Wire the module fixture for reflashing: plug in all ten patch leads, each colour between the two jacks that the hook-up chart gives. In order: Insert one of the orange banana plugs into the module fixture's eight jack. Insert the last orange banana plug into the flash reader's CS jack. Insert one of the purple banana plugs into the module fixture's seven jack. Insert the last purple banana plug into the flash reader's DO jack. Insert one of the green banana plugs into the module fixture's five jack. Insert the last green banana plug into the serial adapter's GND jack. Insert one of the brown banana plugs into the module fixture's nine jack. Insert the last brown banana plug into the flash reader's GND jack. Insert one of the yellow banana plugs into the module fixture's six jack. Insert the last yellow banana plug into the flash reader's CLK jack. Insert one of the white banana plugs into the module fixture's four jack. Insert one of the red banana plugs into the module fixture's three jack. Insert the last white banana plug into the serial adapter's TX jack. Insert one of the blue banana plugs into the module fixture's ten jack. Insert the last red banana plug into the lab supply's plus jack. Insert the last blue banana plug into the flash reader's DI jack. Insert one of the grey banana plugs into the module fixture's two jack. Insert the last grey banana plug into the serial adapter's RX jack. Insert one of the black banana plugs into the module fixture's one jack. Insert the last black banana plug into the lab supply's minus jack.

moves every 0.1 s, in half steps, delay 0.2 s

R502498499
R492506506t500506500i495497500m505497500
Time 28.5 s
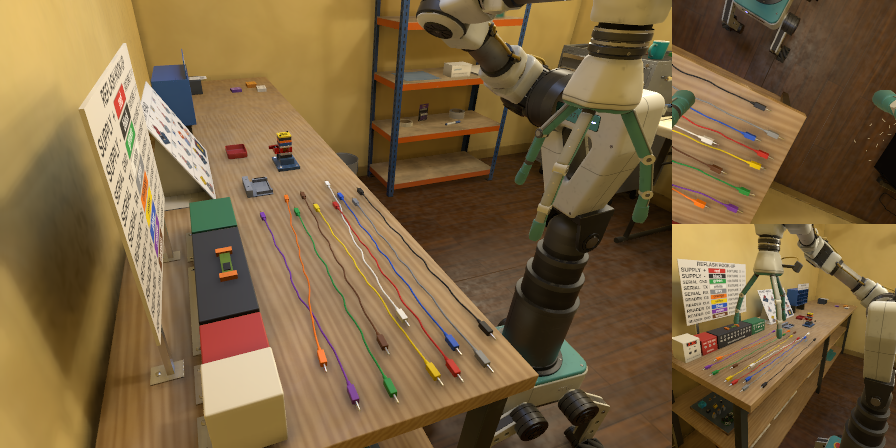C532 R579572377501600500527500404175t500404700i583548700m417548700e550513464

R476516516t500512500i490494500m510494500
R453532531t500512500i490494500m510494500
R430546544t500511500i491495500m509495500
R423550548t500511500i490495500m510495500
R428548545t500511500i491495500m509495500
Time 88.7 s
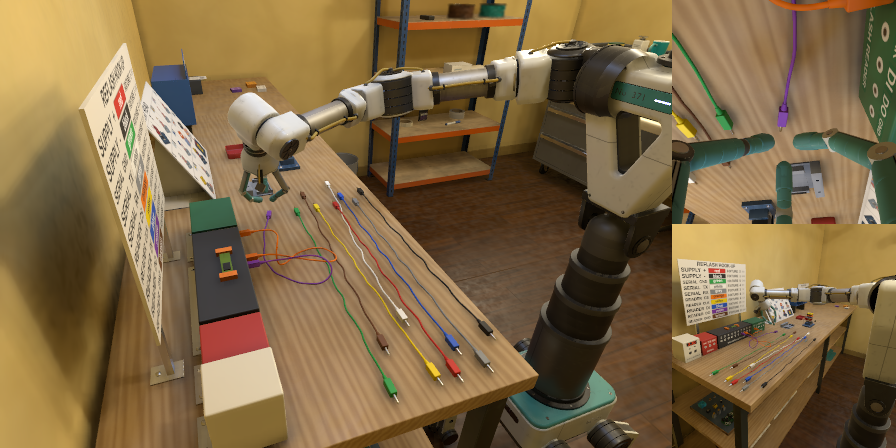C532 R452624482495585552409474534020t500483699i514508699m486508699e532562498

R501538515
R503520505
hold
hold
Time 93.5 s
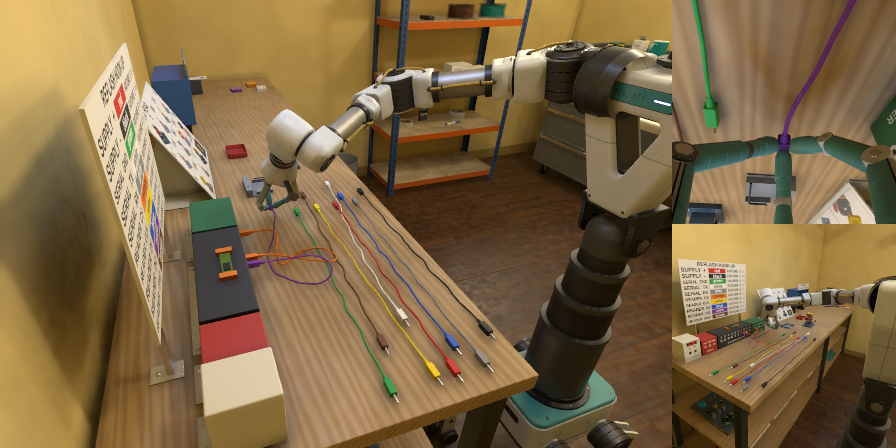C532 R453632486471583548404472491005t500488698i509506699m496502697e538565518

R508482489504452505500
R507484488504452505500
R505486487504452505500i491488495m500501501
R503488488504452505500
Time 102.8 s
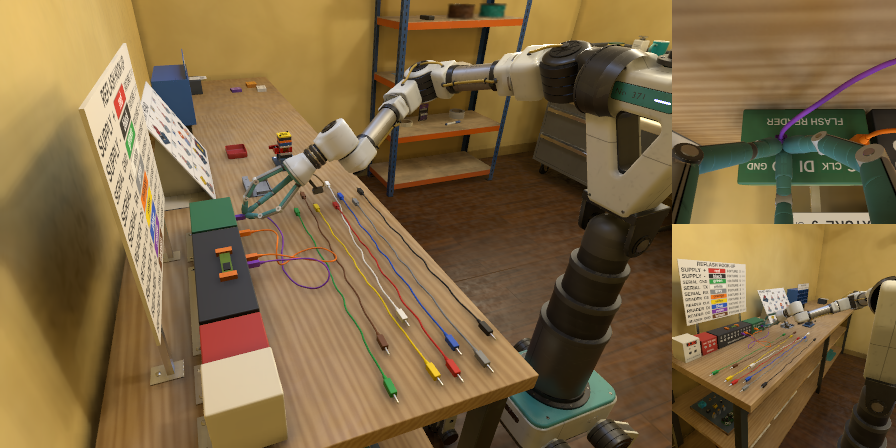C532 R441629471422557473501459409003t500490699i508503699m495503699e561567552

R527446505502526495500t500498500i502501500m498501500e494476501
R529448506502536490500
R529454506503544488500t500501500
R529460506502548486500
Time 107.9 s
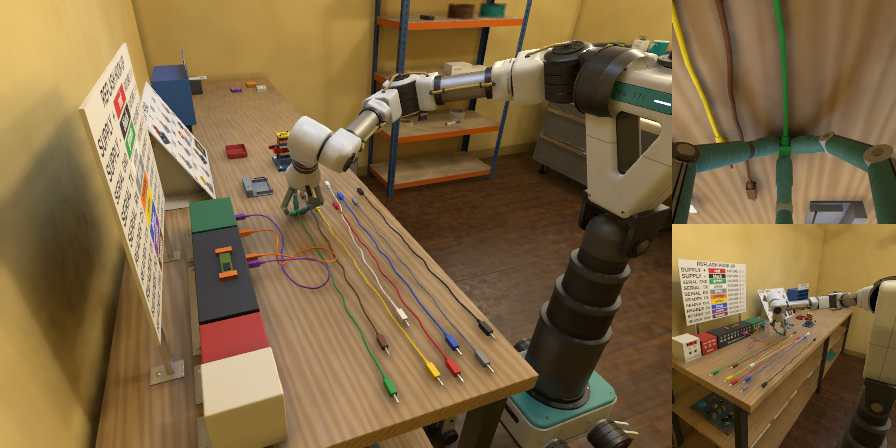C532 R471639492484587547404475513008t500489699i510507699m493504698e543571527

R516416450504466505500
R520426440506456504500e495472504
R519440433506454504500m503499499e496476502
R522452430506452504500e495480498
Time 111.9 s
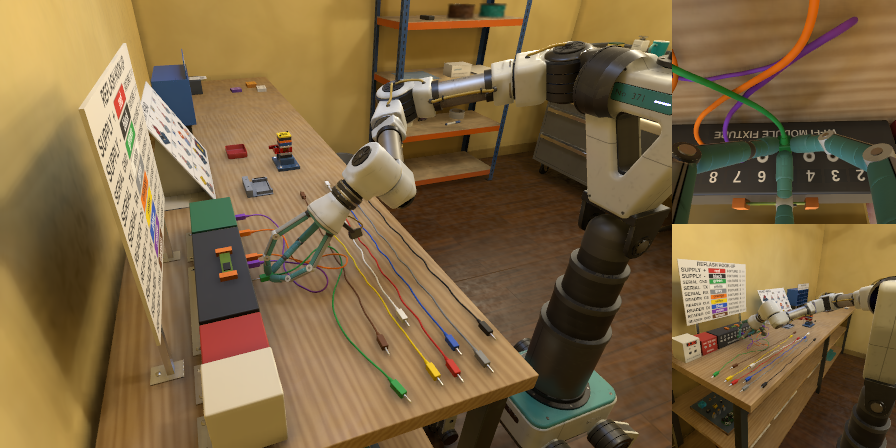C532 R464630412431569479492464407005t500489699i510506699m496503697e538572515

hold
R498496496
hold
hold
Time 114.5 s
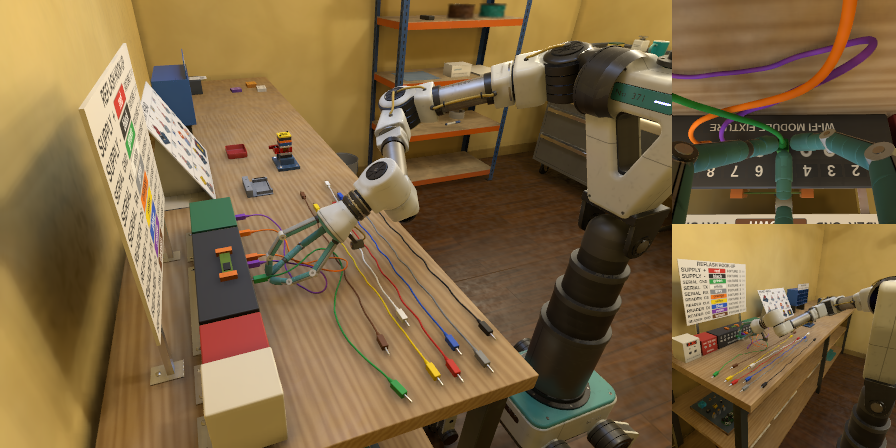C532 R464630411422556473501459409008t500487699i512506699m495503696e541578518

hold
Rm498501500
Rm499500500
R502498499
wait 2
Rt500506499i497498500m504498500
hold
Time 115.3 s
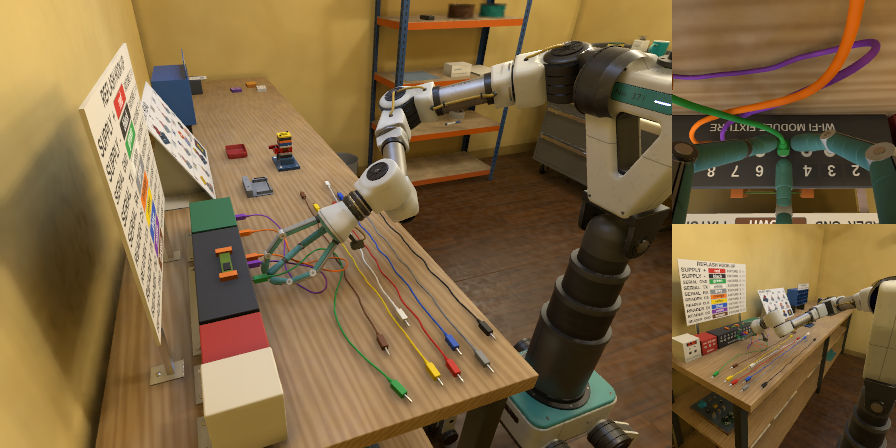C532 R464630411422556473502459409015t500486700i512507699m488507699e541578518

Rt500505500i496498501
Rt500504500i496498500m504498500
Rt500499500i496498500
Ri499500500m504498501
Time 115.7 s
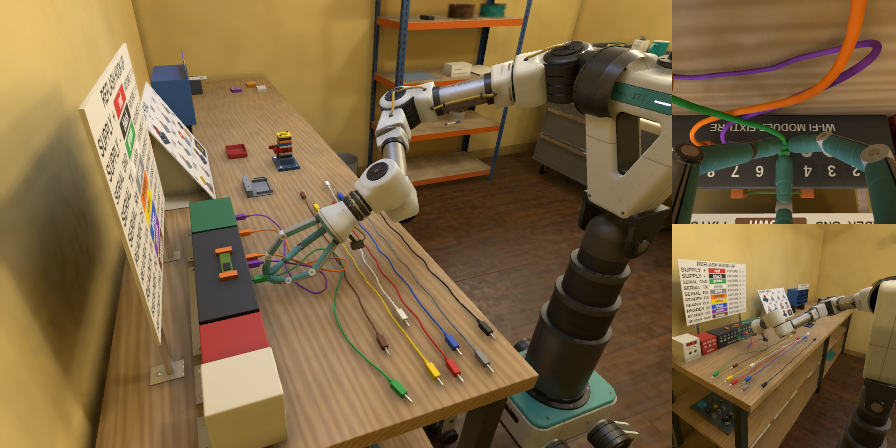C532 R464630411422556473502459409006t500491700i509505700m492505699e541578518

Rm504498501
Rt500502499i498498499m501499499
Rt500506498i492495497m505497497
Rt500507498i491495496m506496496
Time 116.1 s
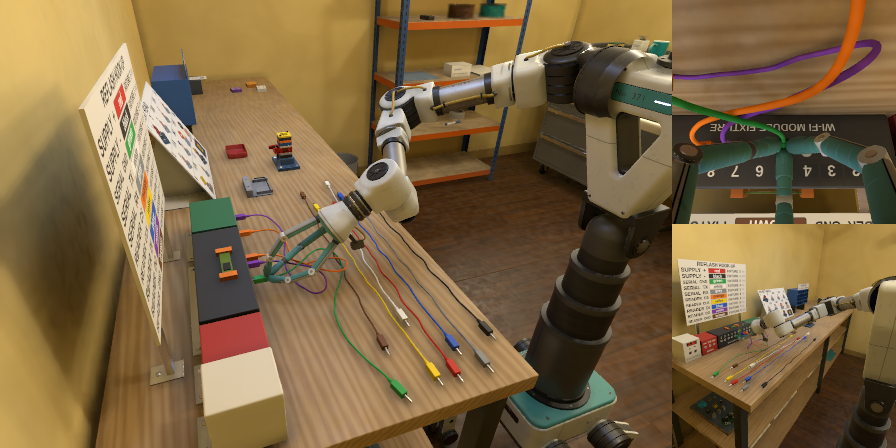C532 R464630411422556473502459409003t500490699i508505700m496503700e541578518

hold
R499496498
R494496496
R490492494t500500501i501501501m500500501
R488492493t500502501i501501501m502499501
R484490494t500499500m500501500
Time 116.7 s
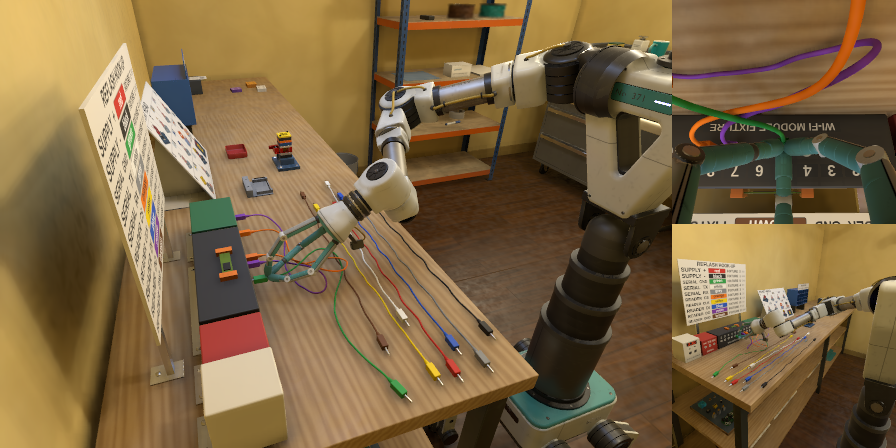C532 R464630411422556473502459409000t500493698i506503699m496502699e541578518

R481490493t500504498i493497497m506496497
R480492492t500506498i491496497m508495496
R480492490t500507498
R480494490i491497497
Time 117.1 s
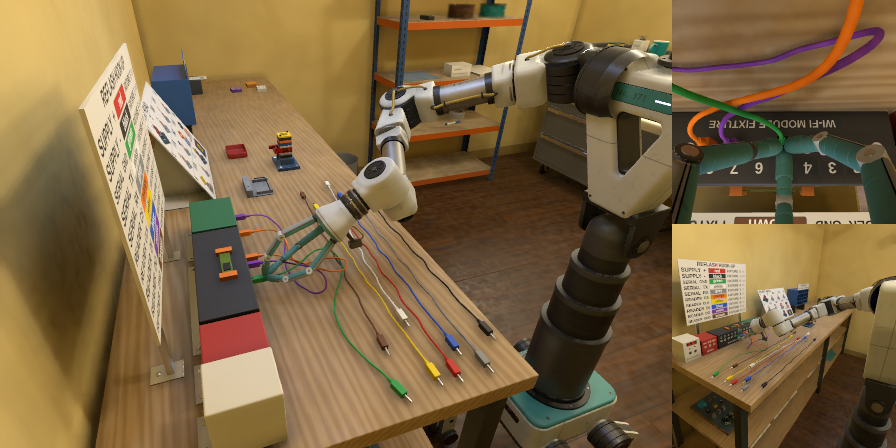C532 R463629411422556473502459409001t500491699i508502699m496502699e541577517

hold
hold
hold
R494494496t500506499i492498498m504498498
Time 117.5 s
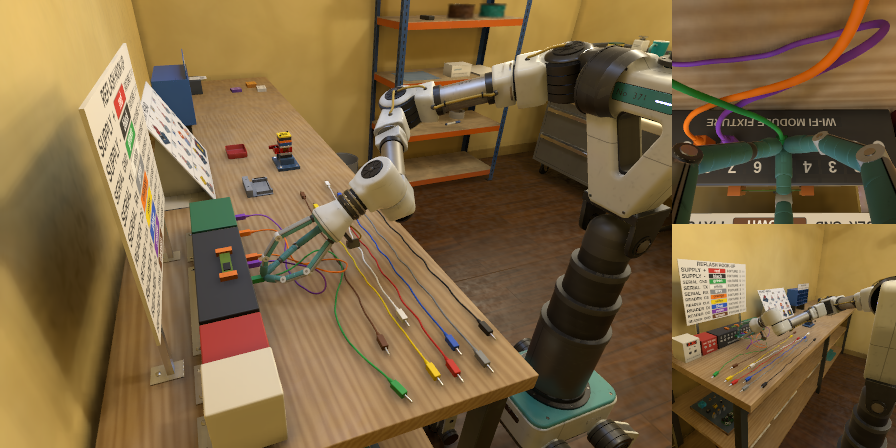C532 R462629410422557473501459409000t500491699i508502699m498501699e540577517

R502494499t500501500i498501499m498502499
R504494500t500495500i504505500m491506500
R509492500t500493501i507506501m489507501
R517476499t500492501i507506501
R530458493502496499500i503502501m496502501
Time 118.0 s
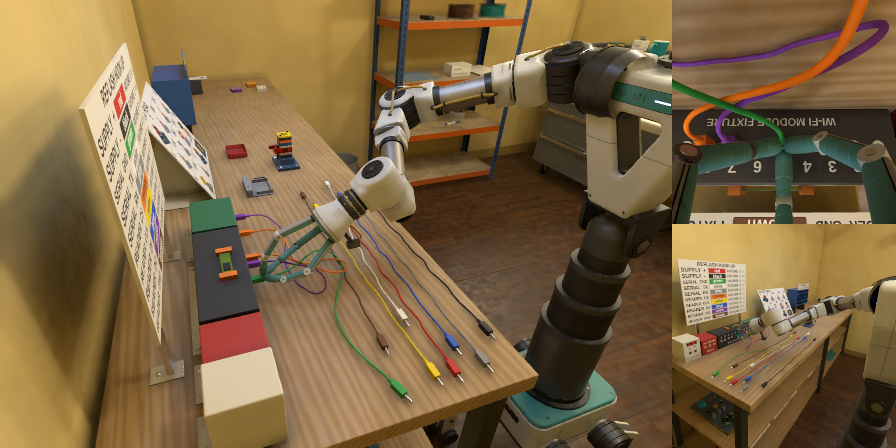C532 R462629410422556473502459409003t500490698i508503698m494503698e540577517

R540442481503486492500t500499500e494458516
R548438471507474486500t500501500
R552448464508464480500
R550458461512458479500
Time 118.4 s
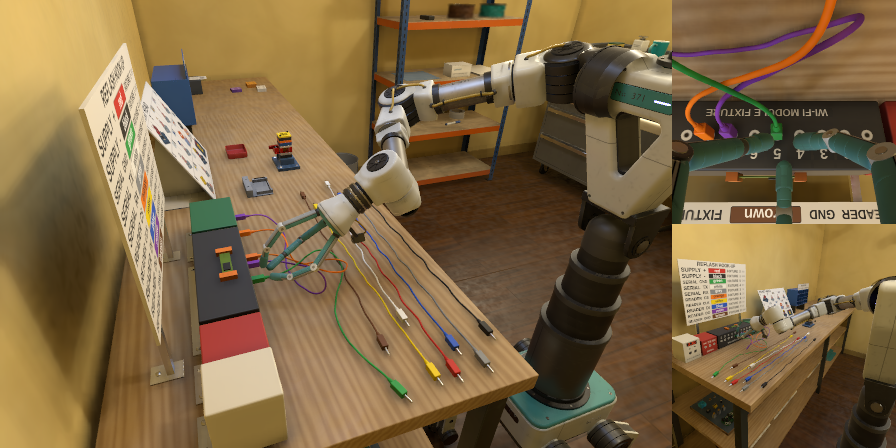C532 R465624409423557472503459409020t500483700i514508700m486508699e540575518

R548466457513456481500
R547472455513454481500
R548478453514454482500
R547480451515454484500
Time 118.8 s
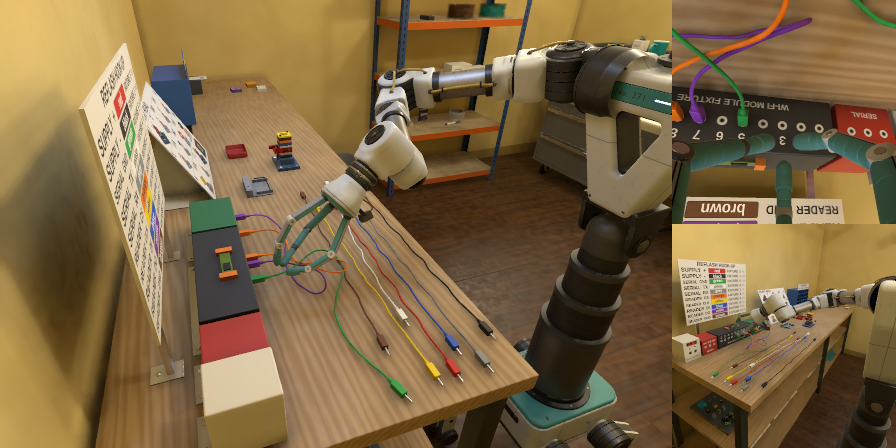C532 R474618403437566460518463409020t500484699i514508700m486508700e538565520

R548484448514454487500
R548486446514452487500
R549490445515452489500
R548494444514452491500e483456459
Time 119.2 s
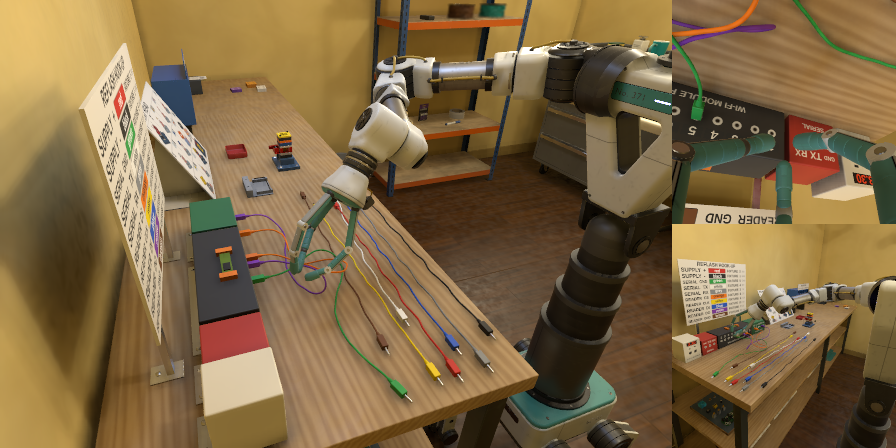C532 R482615394454575452538468413020t500484699i514508700m486508700e536558518

R550498443514452491500
R549498441513452494500
R549500441511450495500
R549504441510450498500
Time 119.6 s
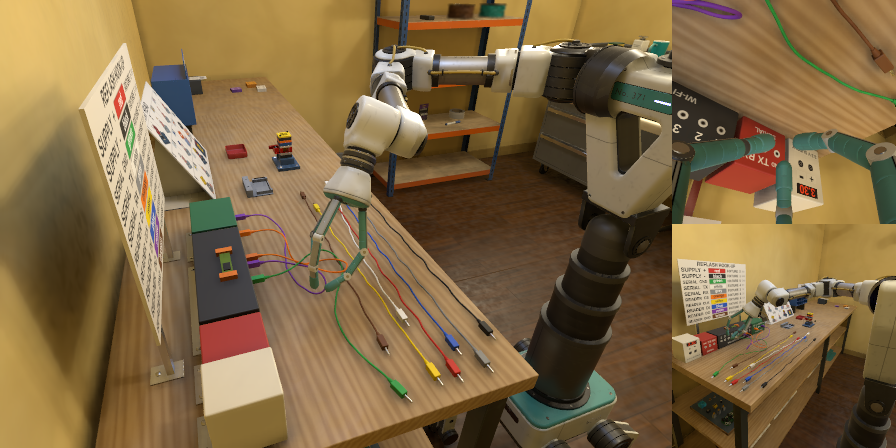C532 R491615385472581448558471424020t500484699i514508700m486508700e534551512

R549508441510450498500
R549512441508450498500
R549514439506450499500
R549518441506450499500
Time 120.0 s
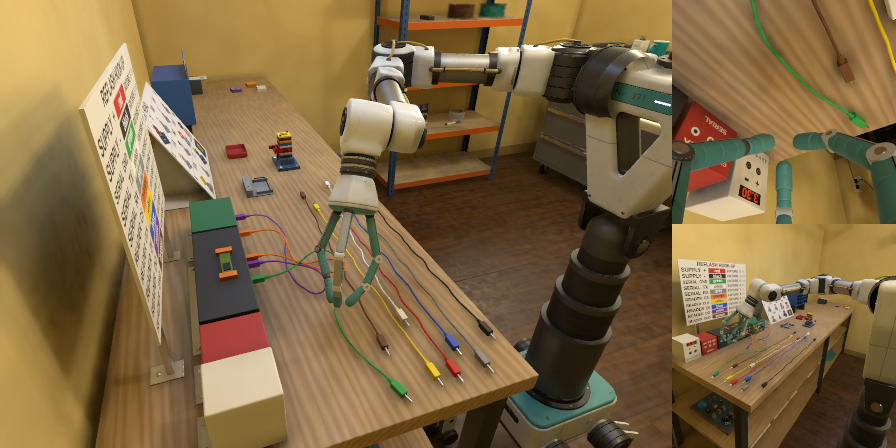C532 R500616376488584447576474441020t500484699i514508700m486508700e531548503

R549524441504450500500
R548530442503452501500e495518429
R550546438503456501500e499526428
R549560439501462502500e501534428
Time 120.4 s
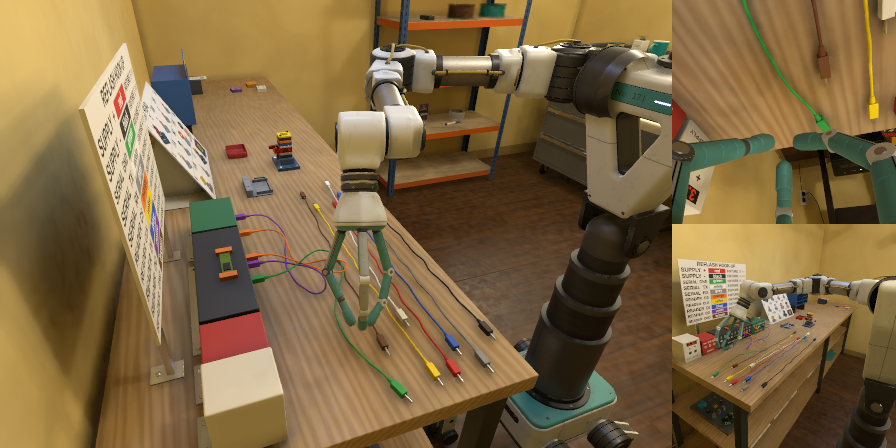C532 R508619367504586449590475464020t500484699i514508700m486508700e530549492

R543566451500474500500
R529562468500486500500
R517540485
hold
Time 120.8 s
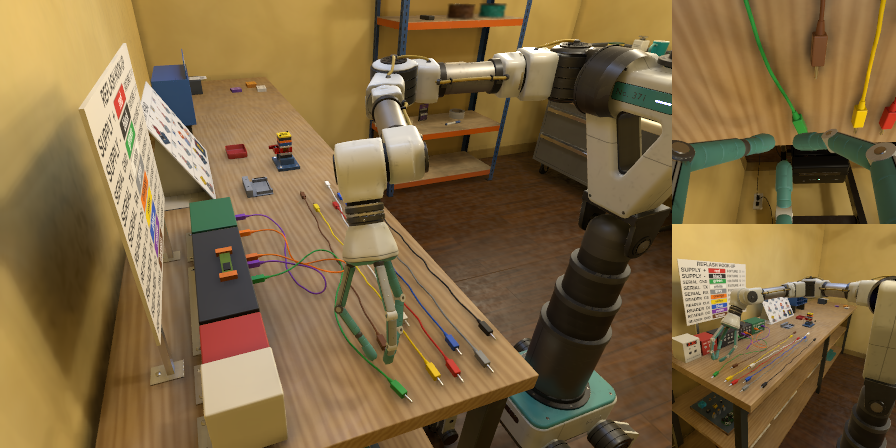C532 R516628357515586452596475484020t500484699i514508700m486508700e530553480

R504506498
hold
hold
R502498499
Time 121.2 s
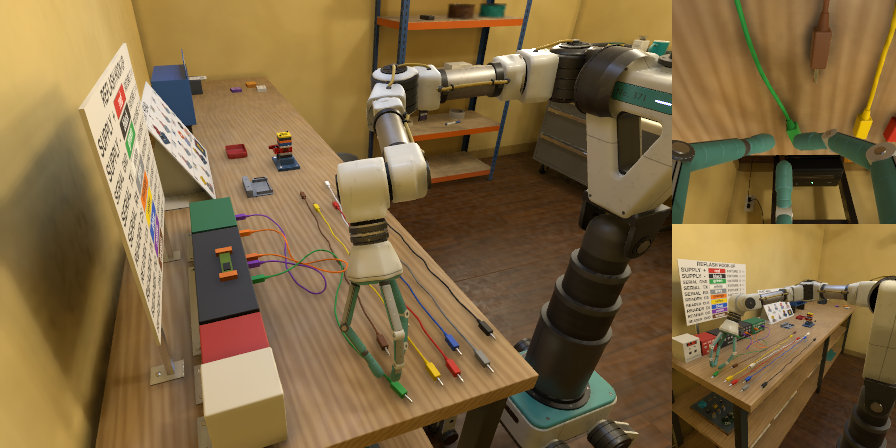C532 R518633355516586452596475487020t500484699i514508700m486508700e530556478

R504494498500494500500
R506486495500484500500
R510484493500472500500
R514486491501462502500
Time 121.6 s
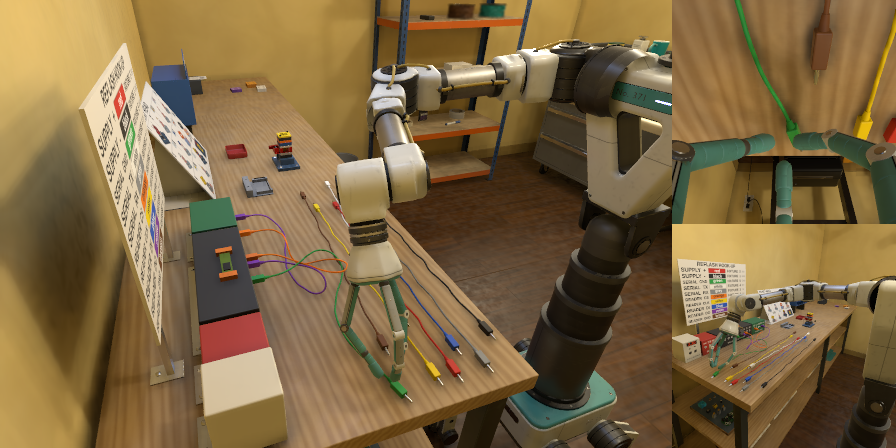C532 R518633355516586452596475488020t500484699i514508700m486508700e530557478

R514496491503460501500
R512506492502462499500
R506512495502472499500
R505508497500482500500
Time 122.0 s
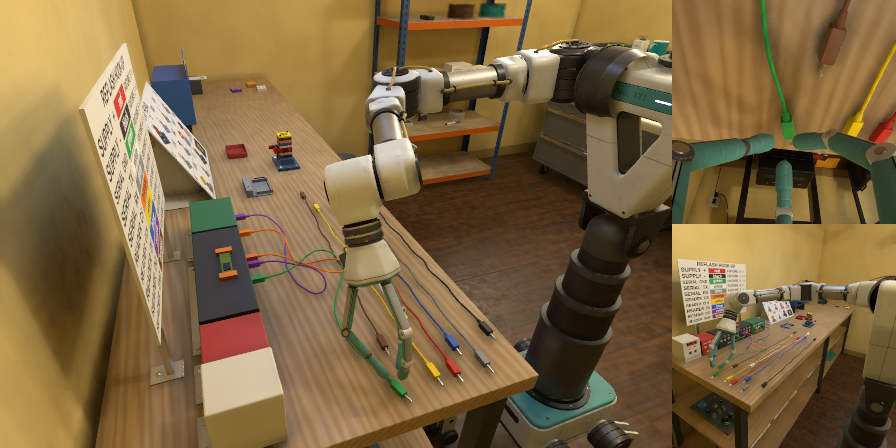C532 R520632355525587457597475507020t500484699i514508700m486508700e530557474

hold
hold
hold
hold
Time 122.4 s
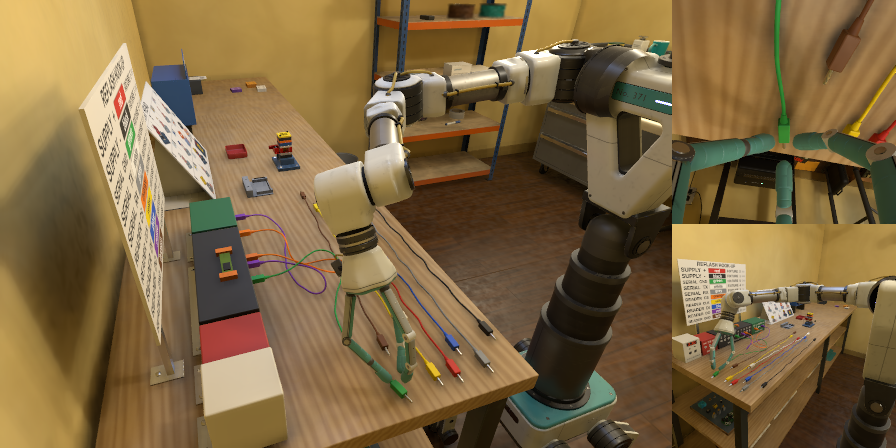C532 R521634355530587460595475517020t500484699i514508700m486508700e531559470

R504508498
R504516498e501506493
R504524498e501508493
R501526497
R502524499
R502520499
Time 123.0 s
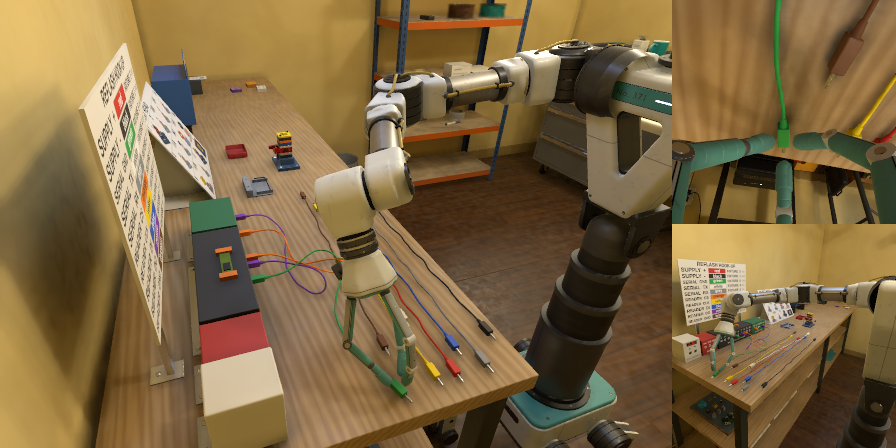C532 R521636354530587460595475517020t500484699i514508700m486508700e531560469

hold
hold
hold
Rt500503500i497498500m502499500
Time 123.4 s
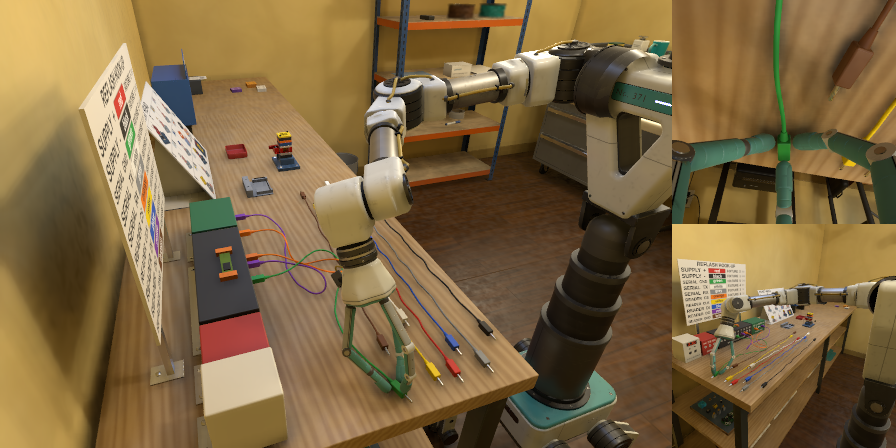C532 R521639354530587460595475517019t500484699i514508700m486508700e531561469

Rt500505500i495497500m504497500
Ri495497500m504497500
Rt500499500i499499500m504497500
Rt500499500i500499499m505497500
Rm502499500
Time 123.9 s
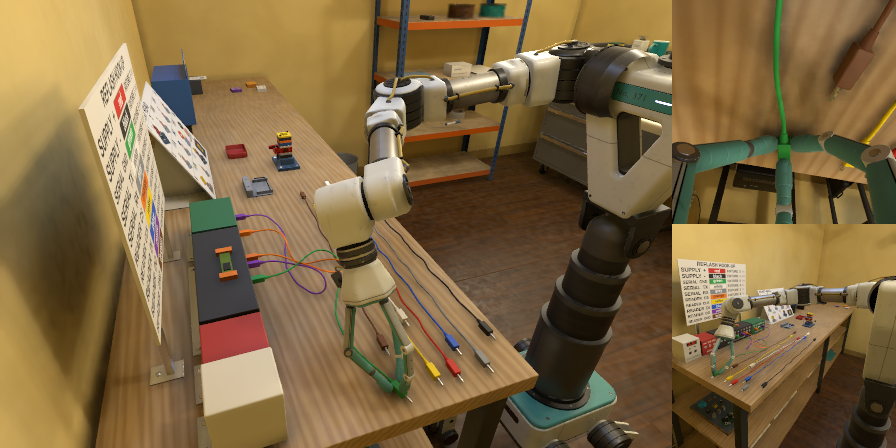C532 R521639354530587460595475517014t500487700i511507700m488507700e531561469

Rt500506498i492495497m507496497
Rt500509497i488493496m510495495
R502498499
R503480501500504500500m508496497
R502460504500512500500t500507498i490492496m506497499
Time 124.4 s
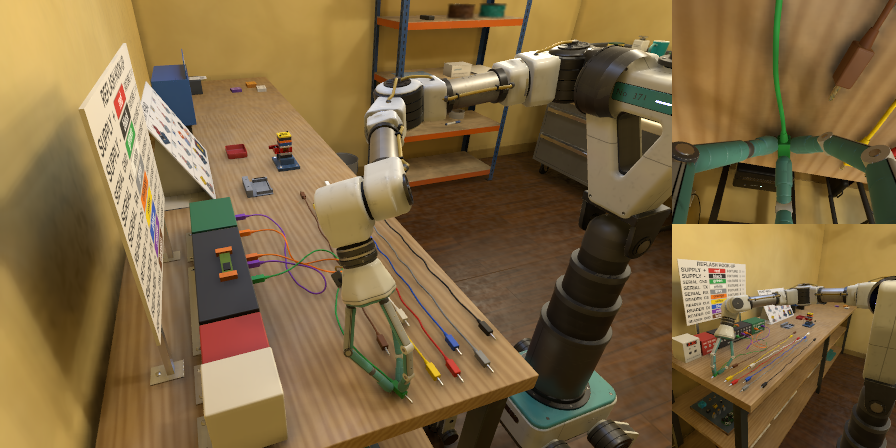C532 R521639354530586459595475517009t500488699i509507700m491505698e531561469

R501446506500526500500t500508497i489490495
R500444509500538500500t500509497i489489495m501499500
R498452510500544500500i490488495e492462548
R496456511500548500500
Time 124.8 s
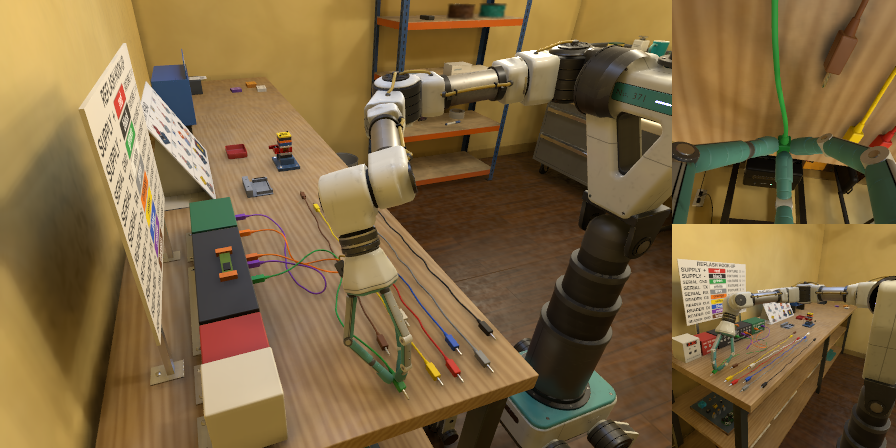C532 R520634355526586457596475509006t500489699i508507699m495503697e531559472

R493460512497550499500i490487494
R490462511497550499500
R486466513497550499500
R482468513497550499500i490486494m501500500
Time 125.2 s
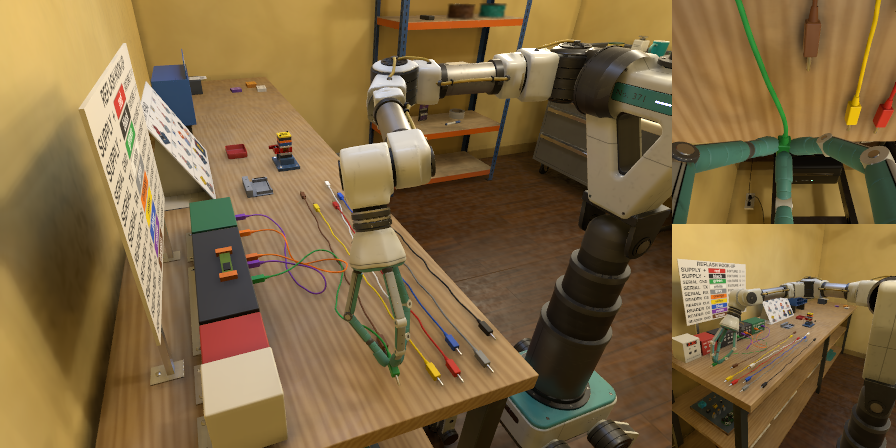C532 R518627356514586452595475483005t500489699i508507699m495503697e530553479

R480474514496550500500
R476476516496550500500t500510497m500501501
R476480514494550501500e501492526
R474482515494550501500
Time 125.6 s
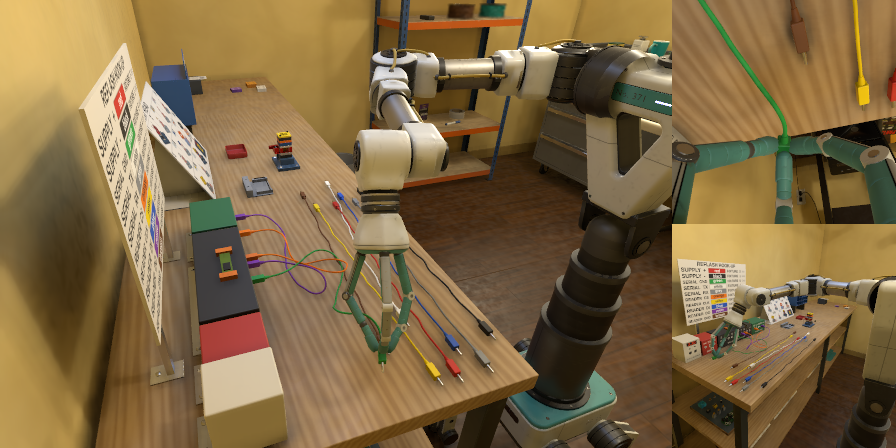C532 R514623358500586448587474458005t500488699i508506699m495503697e529550486

R473486513494550501500
R470490512494550501500
R470496512495550503500
R469498508493550503500
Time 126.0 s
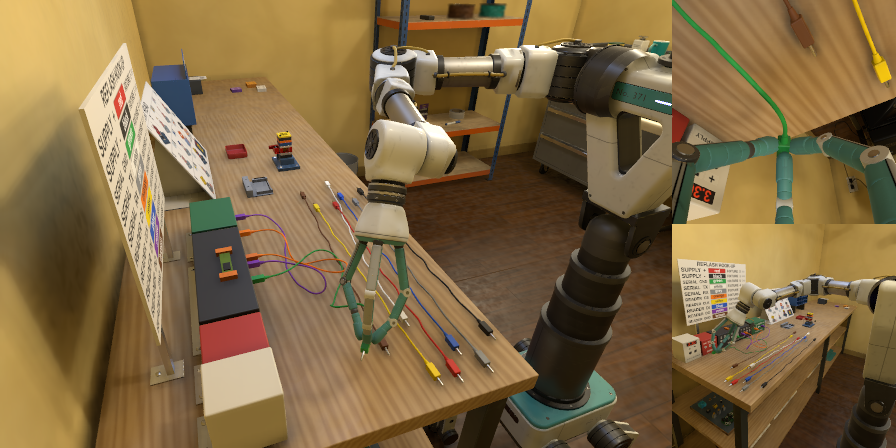C532 R508620361485584448572473436006t500489699i508506699m494504698e530549489

R470502507494550505500
R469504506492550506500
R469506504492550506500m500499500
R469508504492550506500
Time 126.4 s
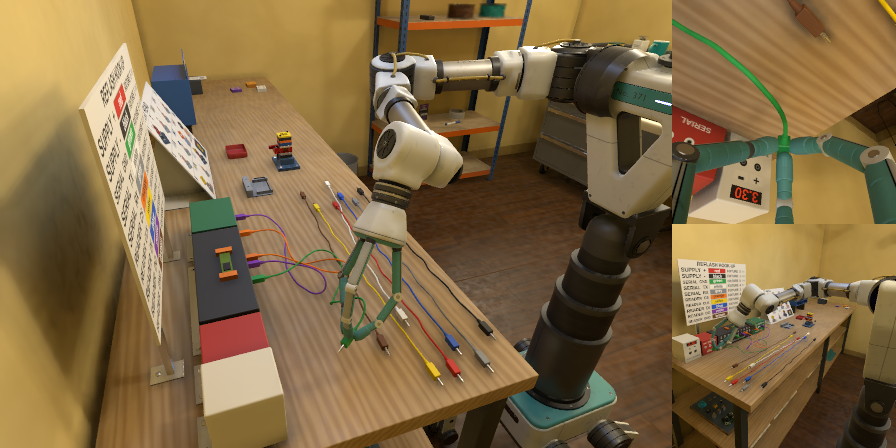C532 R502620363470582451552471420006t500489699i508506699m494504698e530552490

R470512501493550508500e501530471
R471514499493550508500e502528462
R471516496492548511500
R471518494492548511500
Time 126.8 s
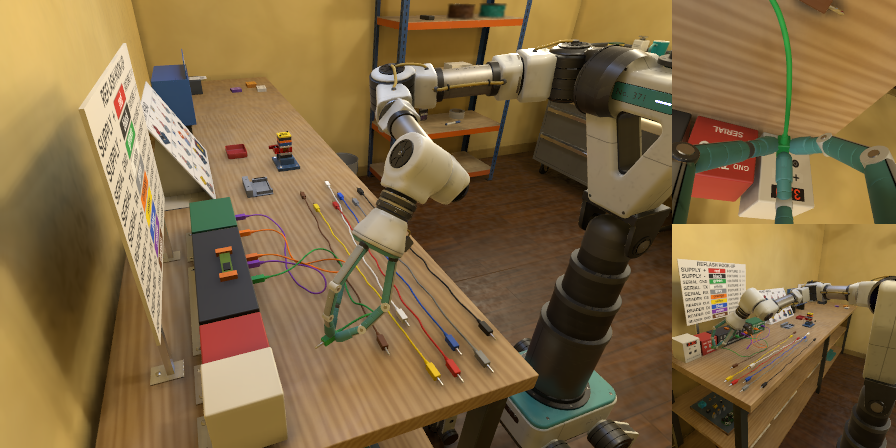C532 R495622364455579458529469410006t500488699i508506699m494504698e530557486

R468522493494548512500
R464528490494546512500
R461532488496534511500
R461534488
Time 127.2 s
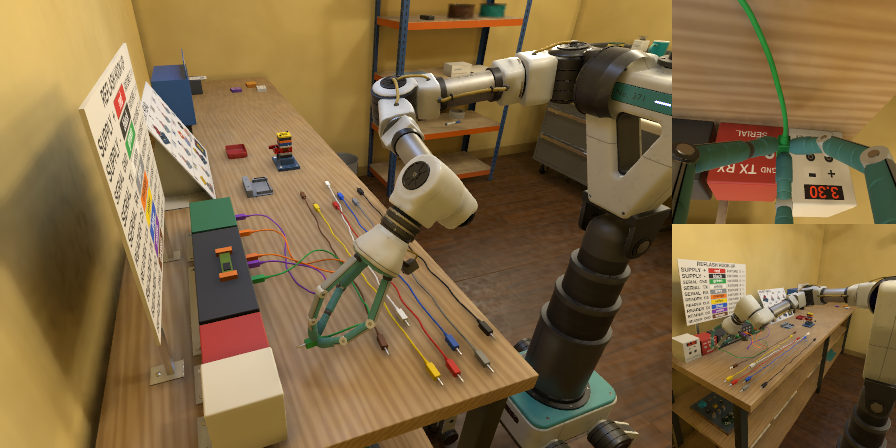C532 R489625364441575470506466406006t500488699i508506699m494504698e531563479

R472524491500510504500
hold
hold
hold
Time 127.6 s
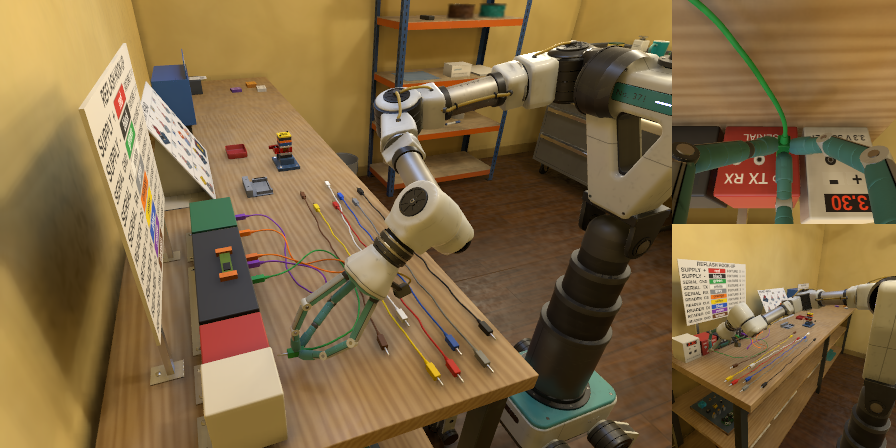C532 R483630363435572476496465406006t500488699i508506699m494504698e532567471

R502498499
hold
R499498498501498497500
R496496500502492495500
R493494499501490493500
R493494499501490493500
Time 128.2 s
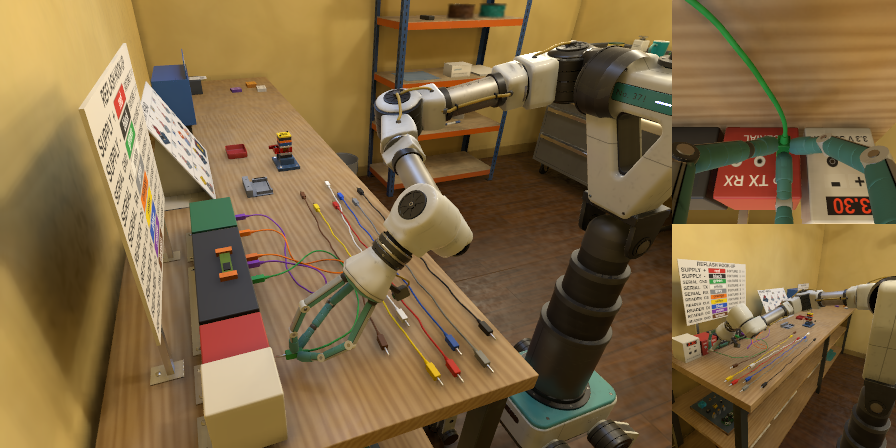C532 R482630363435572477495466406006t500488699i508506699m494504698e532568471

R492494497
R492496497
R491498495e500492496
R491498495
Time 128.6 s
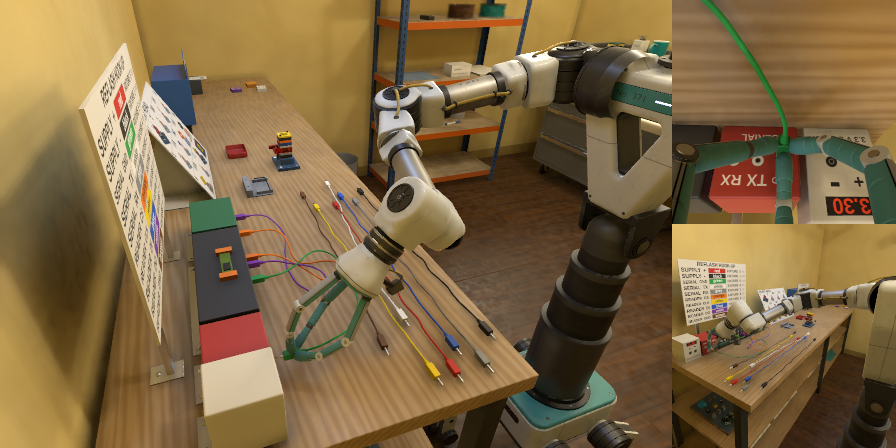C532 R481630363439575474499466406006t500488699i508506699m494504698e532566472

R494498496
R496498497
hold
hold
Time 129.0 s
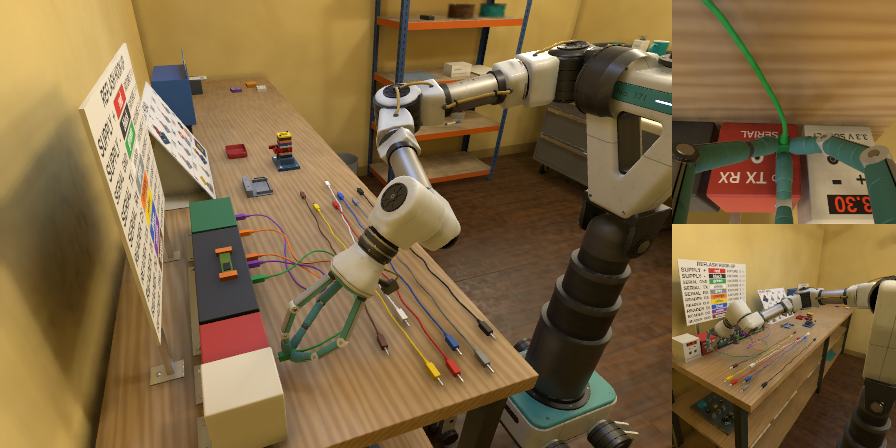C532 R479630362439575474499466406006t500488699i508506699m494503698e532565472

Rt501511496i488486493m501498499
Rt501512495i486485492m502498499
Rt501516494i482482490m506495498
R502500499497500508500t501520492i478479487m511492495
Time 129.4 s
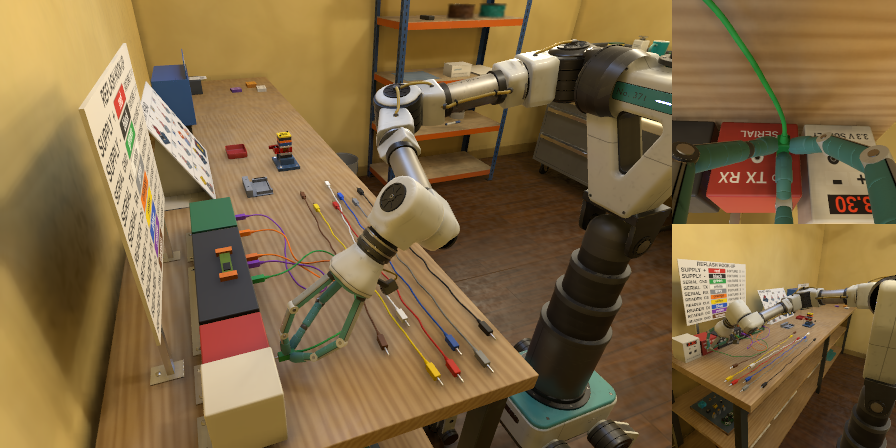C532 R479630362439575474499466406006t500488699i509506699m494503698e532565472

R502502499494500516500t501521492i478478487m512492495
R499504498493500519500t501520492i478478486m511493495
R496504497494500516500t501519493i479478487m509494496
R491500495496500511500
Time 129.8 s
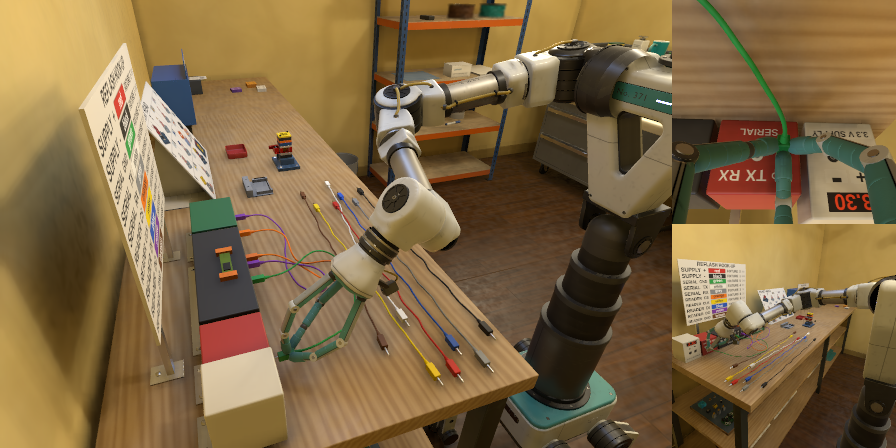C532 R479630362437573473500465406004t500489698i508506699m496502697e532566472

R487500495t501519493i479478487m508496497
R487498495
Rt501519492i479477486m506497498
Rt501519493
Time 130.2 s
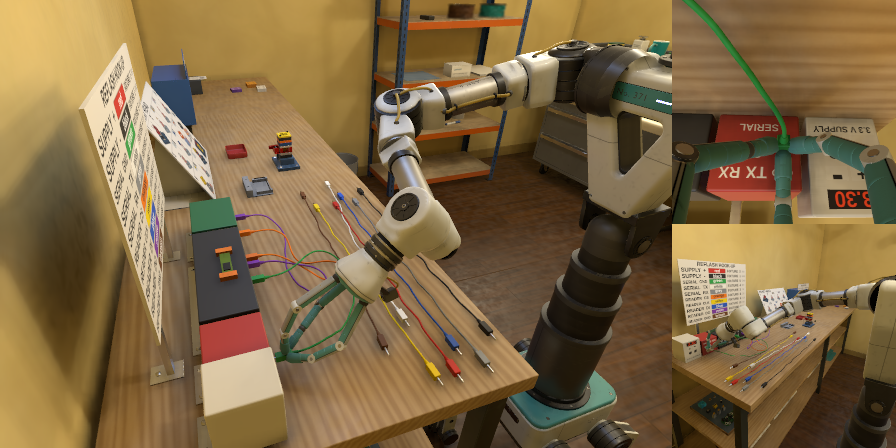C532 R478630362432567471503463407004t500489698i509505699m497501697e532569473

Rt501519493m505498499
Rt501520492i479477486m504499499
Rt501520492
R499500498499502503500t501510497i489488494m502499500
R506502499497504508500t500500501i500500501m500499500
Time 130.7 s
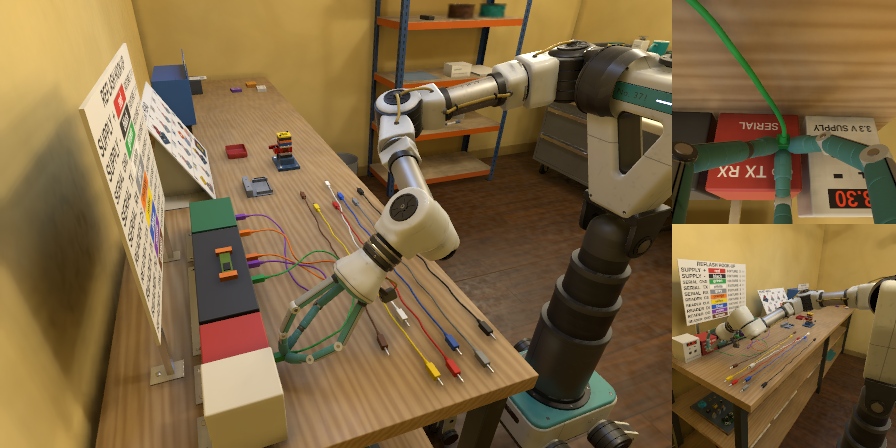C532 R477630362432567471503463407004t500488698i509505699m497501697e532569473

R514502502495506513500t500499500i501500500m499500500
R523504502493508517500t500499500i501500500m498501500
R528502502493508517500
R528502502493508517500
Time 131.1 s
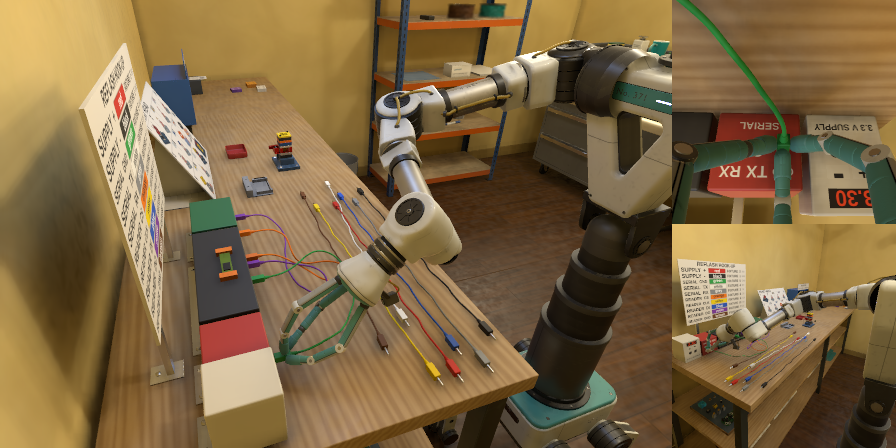C532 R478630362428564472502462408007t500487699i511507700m496501697e533570473

R521500501t500500499
Ri501501500m496503501
Rt500500501m494504502
Rm494504502
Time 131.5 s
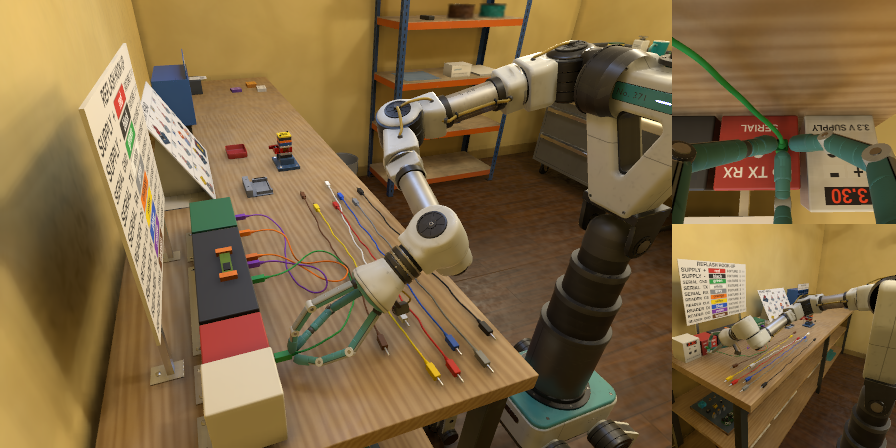C532 R481630362423557472502458409008t500486698i511506700m495502697e534574472

Rt500500501i501501500
Rm498502501
Rt500503500i497498500m502500500
Rt500505500i495497500m504498500
Rt500505500
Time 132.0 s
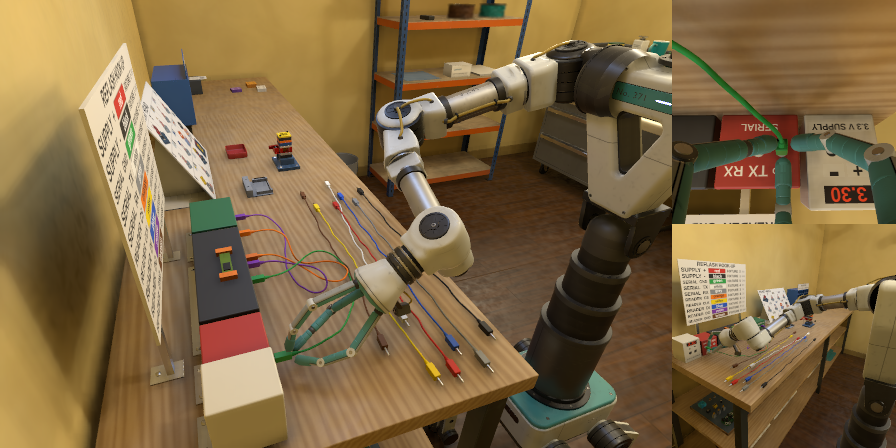C532 R481630362422556472502458409015t500486699i512507700m488506699e534575472

Rt500505500i495497500m504498500
Rt500499500i495497500m504498500
Ri499500499m504498500
Ri500500499m504498500
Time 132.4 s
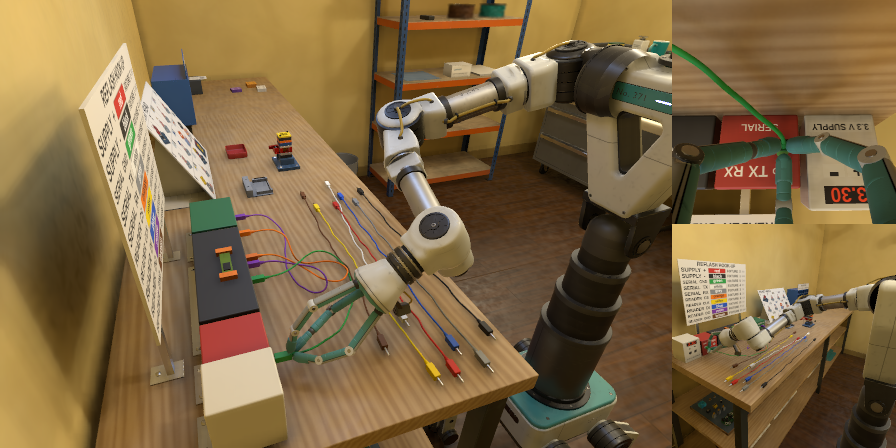C532 R481630363422556472502458409005t500491700i508504700m492504699e534575472

Rm504498500
Rt500501500m505497500
Rt500502499i498499499m502499499
Rt500506498i493496497m507496496
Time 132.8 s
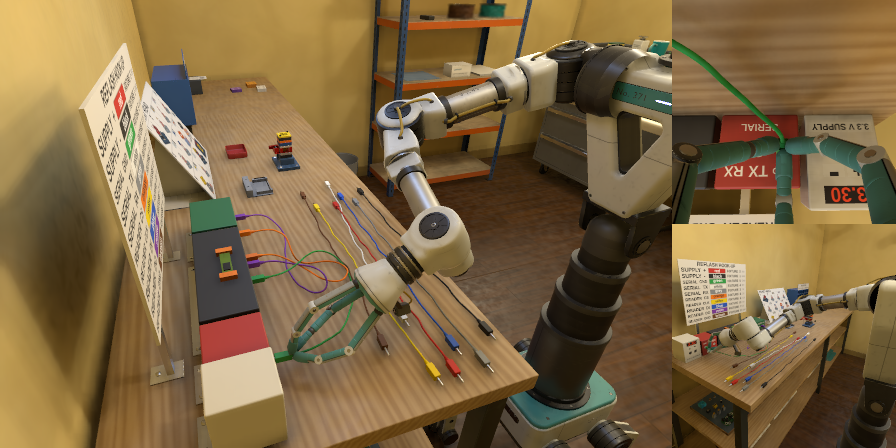C532 R481630363422556472502458409003t500489700i507504700m496502700e534575472

Rt500507498i491495497m508496496
hold
R499498498
R496498497501500502500t500501500i499500500m501500500
R491496495t500504500i496499500e498492496
R488494494
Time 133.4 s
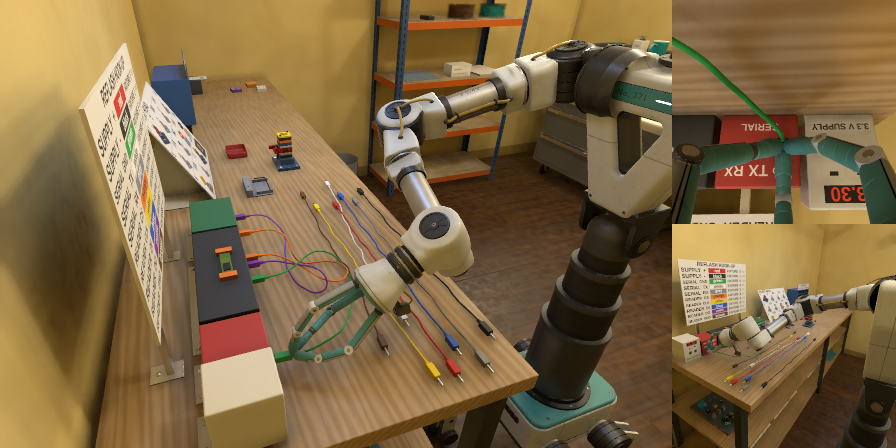C532 R481630363422556472502458409000t500492699i506502699m497501699e534575472

R486492493t500505500i500501500m500499500
R481490493t500503498i495499498m504497498
R479490492t500508497i490495496m509494496
R478492491
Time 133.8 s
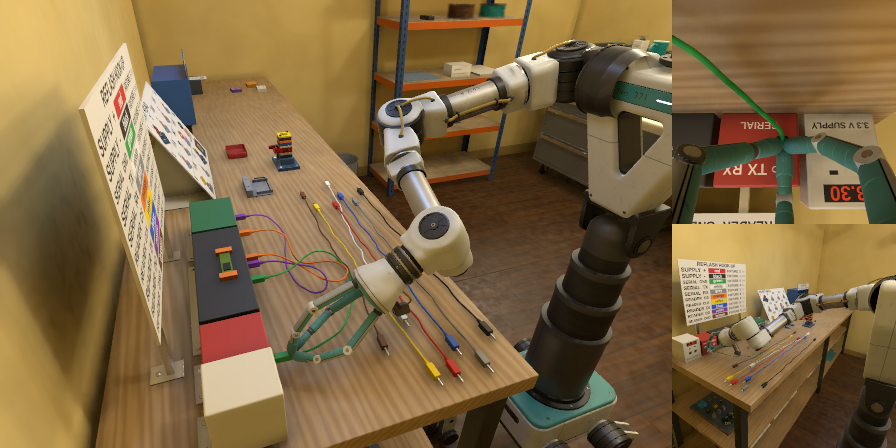C532 R481630362422556472502459409000t500492700i507503700m497502700e534574472

R478492491
R480494492
hold
hold
